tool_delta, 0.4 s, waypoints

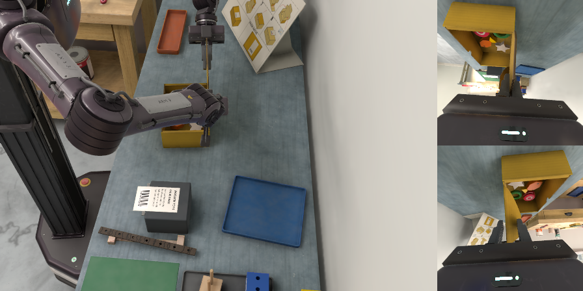R -21 852 873, -4 64 77, -100 1 -5, 29. L -21 848 1038, 3 64 -76, 100 -1 3, 3. Base. Camera 1020, 1 77 64, 100 -2 0

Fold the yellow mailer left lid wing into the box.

R500498499500500500471 L500498500501500501497 B500500500
